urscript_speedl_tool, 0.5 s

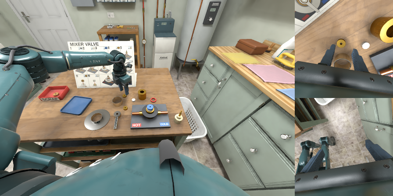R 480 214 123, 0 100 0, 99 0 -17, 110. L -145 416 467, -1 100 -1, 74 0 -67, 45. Base. Head 10 46. Camera 470, 0 72 70, 100 0 0

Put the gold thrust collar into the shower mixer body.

speedl(in_tool([0.000, 0.000, 0.000, 0.00, 0.00, 0.00]), a=5) # right
rq_move(0) # right
speedl(in_tool([0.002, -0.017, 0.014, 0.00, 0.00, 0.00]), a=5) # left
rq_move(152) # left
set_base([0.000, 0.000, 0.000])
set_head([0.00, 0.00])
